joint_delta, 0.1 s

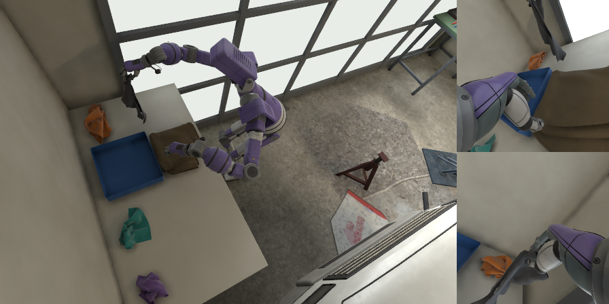R joints 122 24 -57 75 42 -74 38, 729 -108 363, 41 2 -91, 91 6 41, 1, tips 16 43 122, 22 59 125, 4 60 125, -13 55 122. L joints 75 72 -35 115 78 -59 6, 526 265 164, 15 -8 -99, -85 50 -17, 51, tips 15 -14 124, 21 -80 126, 4 -80 126, -12 -81 122. Torso joints 368. Base. Camera 562 938 1469, -22 -43 -87, -97 21 15

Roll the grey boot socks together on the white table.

R531465508419492539466499t502517492i499487495m500495497r500500500 L500500500500500500500501t500500500i500501500m500501500r500501500
